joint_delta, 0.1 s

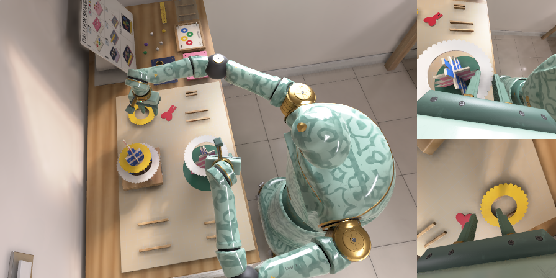R joints 113 40 -91 52 -127 117 -95, 665 -392 52, 0 0 -100, 92 -38 0, 43. L joints 108 15 -75 108 -97 77 -34, 407 -111 129, -17 -62 -77, -96 27 0, 27. Torso joints 175. Base. Camera 499 306 1128, -4 -44 -90, -99 16 -3

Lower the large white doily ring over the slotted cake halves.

L496502496503496496502473 B500500500
